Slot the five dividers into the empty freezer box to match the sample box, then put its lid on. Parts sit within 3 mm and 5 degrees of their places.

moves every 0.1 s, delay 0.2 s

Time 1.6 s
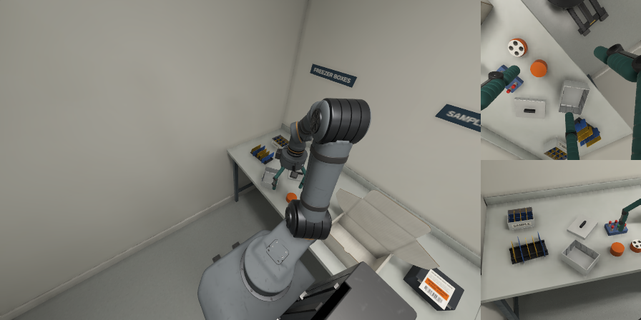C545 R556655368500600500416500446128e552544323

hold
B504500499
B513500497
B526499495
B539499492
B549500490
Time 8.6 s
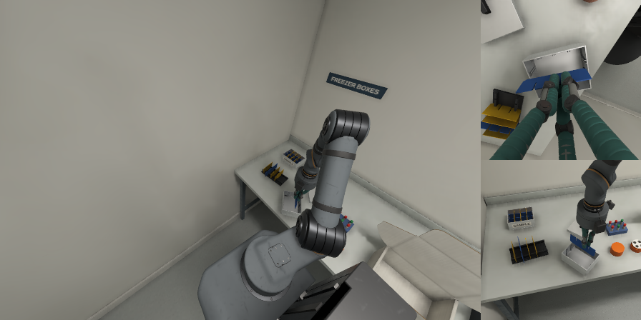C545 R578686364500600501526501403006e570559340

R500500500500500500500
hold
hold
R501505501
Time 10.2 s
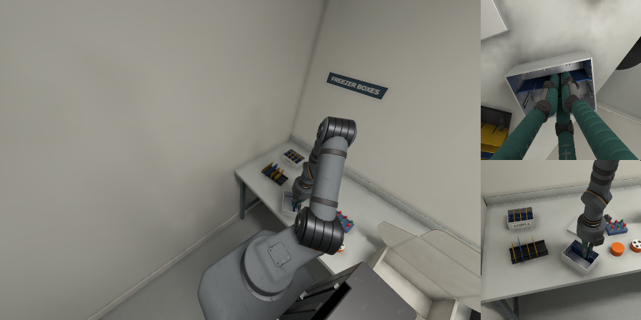C545 R579702363500600500526500403005e574571350

hold
hold
hold
hold
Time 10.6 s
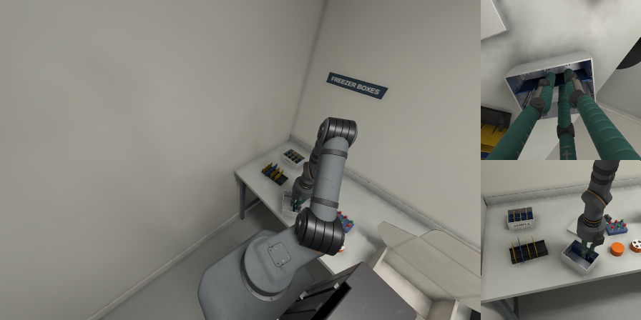C545 R579702363499600500526500403019e574571350

R500493500
R500481500
R497471507500502500505
R493468519500505500500
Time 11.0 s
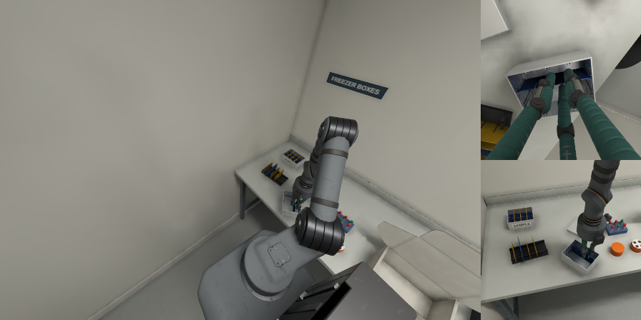C545 R579698363499600500526501403019e573568347

R488476533500508500500
R483489545499510500500
R480498552499512500500
R479501553500513499500
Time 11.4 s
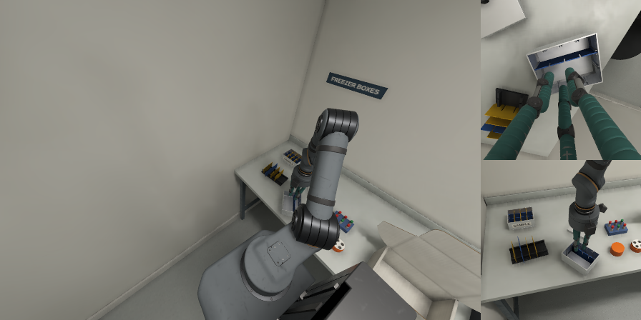C545 R574688377499600500515501401024e566563349

R479501552500513499500
R480500552501512500500
R480500553501512500500
R480501552501512500500
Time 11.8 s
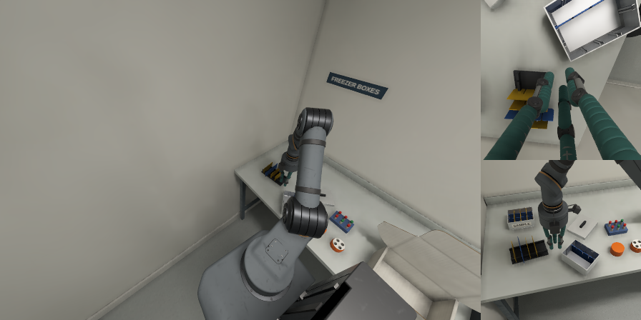C545 R565688400500600499495499400024e557570362

R481501550501512500500
R482500547501511499500
R486500539501509499500
R490500528502507500500
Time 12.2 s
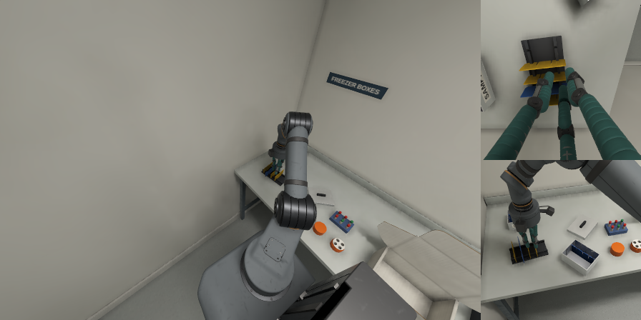C545 R556689421500600499477499403024e549581375

R495499516502504500500
hold
hold
hold
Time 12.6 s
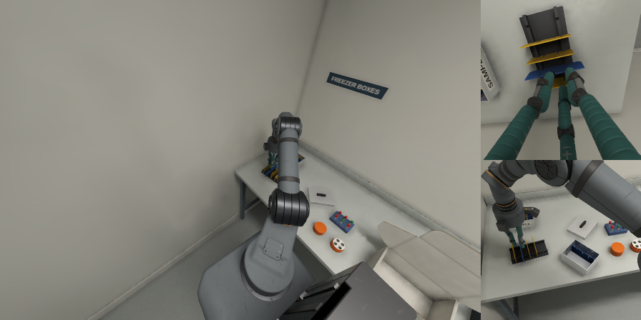C545 R554688429500600500471500404024e546586378

hold
R500509501
R500518500
R500523500
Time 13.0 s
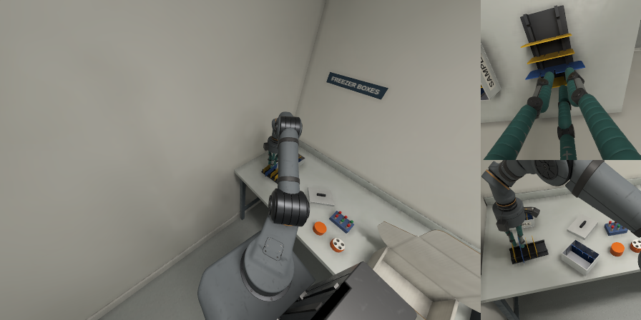C545 R554690430500600500471500404024e546587379

R499522500
R499519500
R500513501500499500476
R500507501
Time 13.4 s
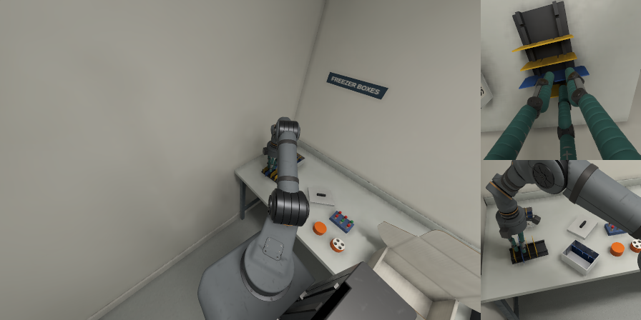C545 R553699429500600500471500404024e546593381

R500503500
hold
hold
R500500500
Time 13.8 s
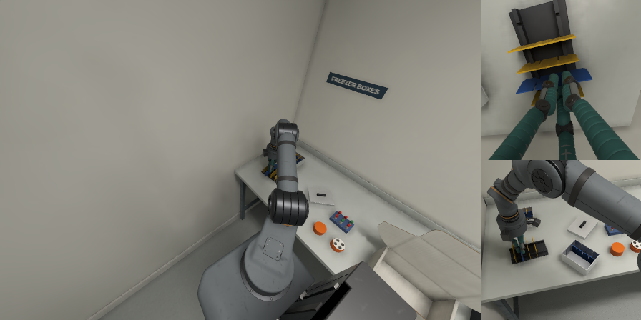C545 R553701429500600500472500404007e546595381

hold
hold
hold
R500487500
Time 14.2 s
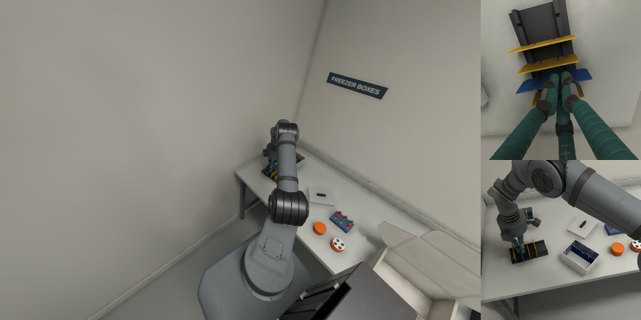C545 R553701429500600500472500404006e546594381

R500473499
R502461492500499500500
R505458483500496500500e506464480
R510473466499492500500e512466474
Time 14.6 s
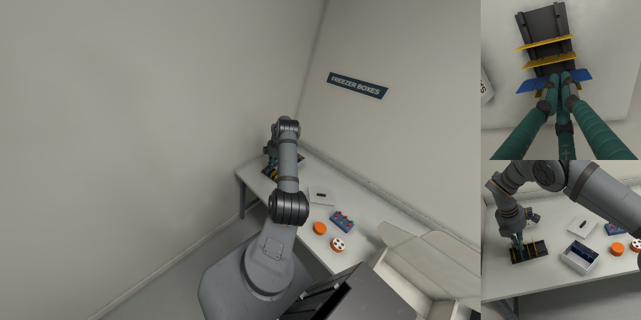C545 R554691428500600501472501404006e546586378

R514492451499488500500
R516500446499486501500
R515500445498487501500
R515500445498487500500
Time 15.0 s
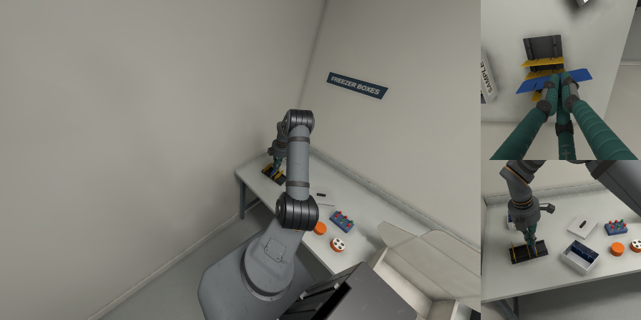C545 R559684410500600501488501401006e552571365

R515501445499486500500
R515501445499486500500
R515501445499487500500
R514501448499488501500
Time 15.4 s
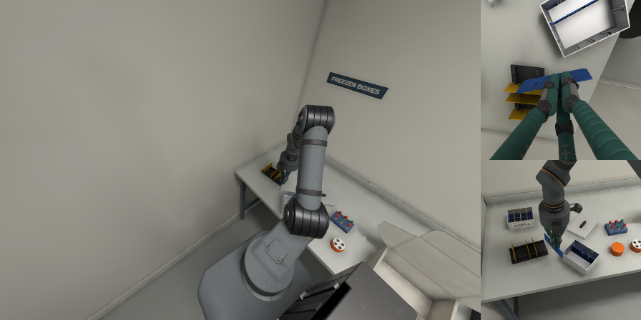C545 R565684386500600501509501400006e559562352

R512501455499489501500
R509506470498493500500
R504510484498496500500
R501508495
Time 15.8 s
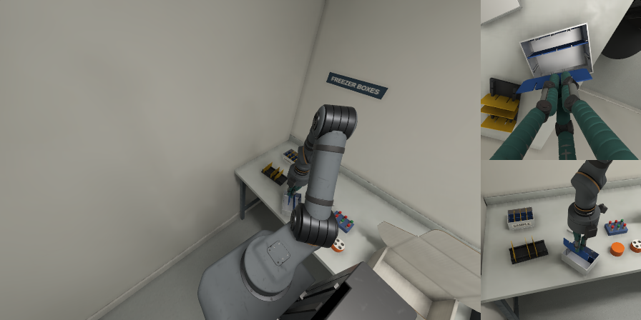C545 R571685367500600501525501403005e564558343

R500503499
hold
hold
R500505501
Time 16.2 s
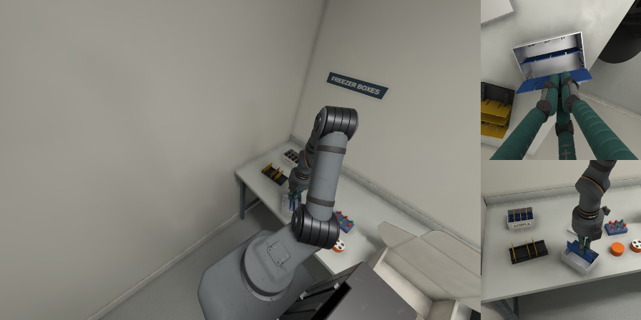C545 R571687365500600500526500403005e565559344

R500510502
R500512501
R500513501
R500519500
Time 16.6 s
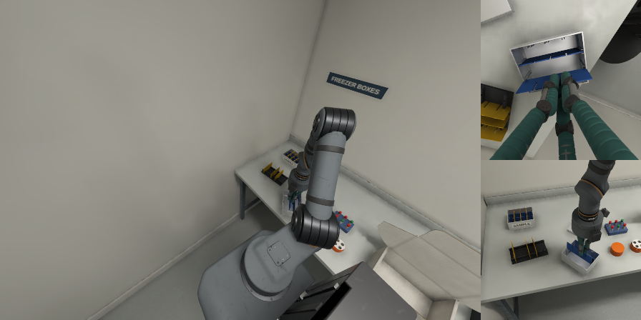C545 R571691365500600499526499403005e566562346

R500524500
R500522500
R500516500
R500508500
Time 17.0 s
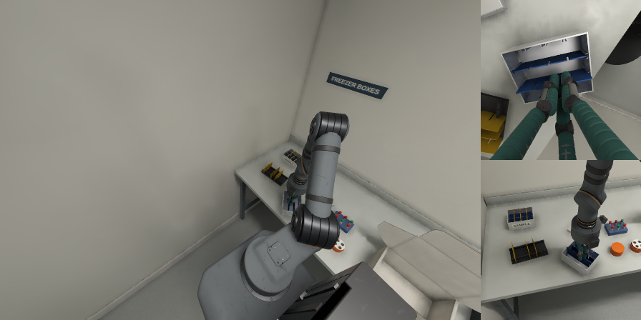C545 R571700365500600499526499403005e567569353

hold
hold
R500501500500500500513
hold
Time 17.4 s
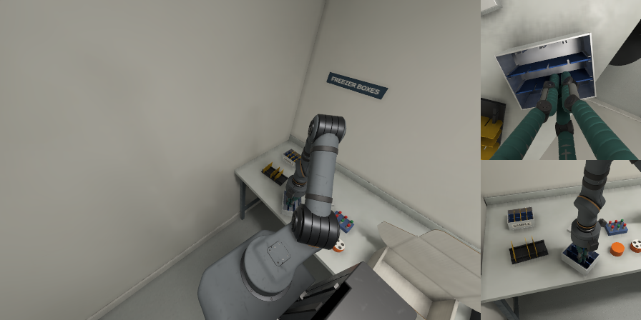C545 R571702366500600499526500403005e568571354

hold
hold
hold
hold
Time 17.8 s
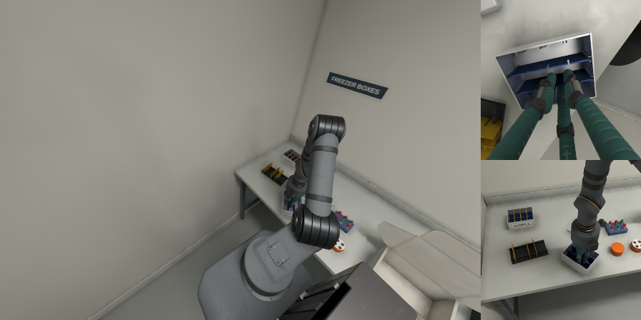C545 R571702365500600499526500403019e568571354

R500491500
R500476500
R499468510500503500505
R498470528500508500500
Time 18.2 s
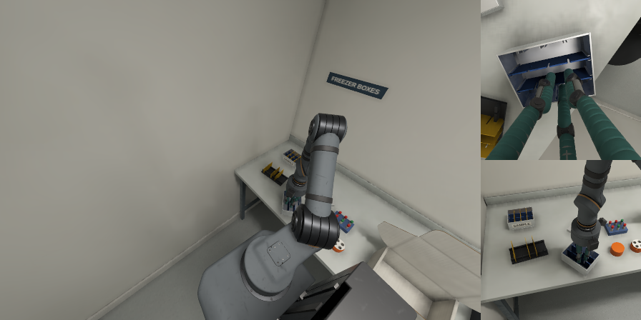C545 R571698365500600500526500403019e567567351

R497480546500513500500
R496492558500517500500
R496499563500518499500
R495500563500518499500
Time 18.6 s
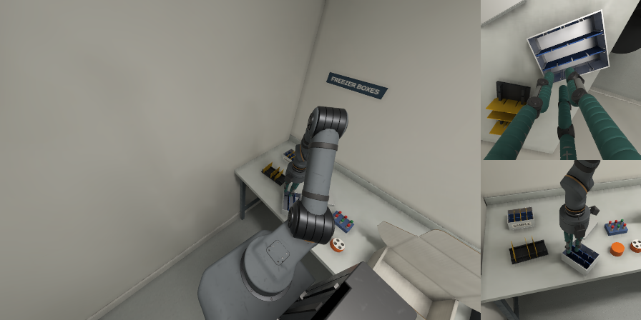C545 R570688383499600500508500400024e562564354

R495500561501518499500
R496500559501517499500
R497501549501515500500
R498501536502510500500
